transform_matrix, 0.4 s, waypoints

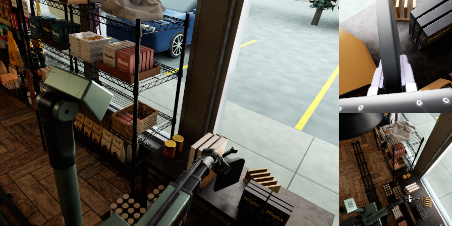R 709 33 140, 66 -25 -70, -35 -94 0, 18. Base. Camera -257 -281 1007, 69 51 -51, 64 -77 10
matrix: 0.658 -0.353 0.665 0.709 -0.247 -0.936 -0.253 0.033 0.711 0.003 -0.703 0.140; gripper: 0.018
base: 0.000 0.000 0.000

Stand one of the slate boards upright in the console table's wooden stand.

matrix: 0.629 -0.431 0.647 0.863 -0.299 -0.902 -0.311 -0.024 0.718 0.002 -0.696 0.142; gripper: 0.000
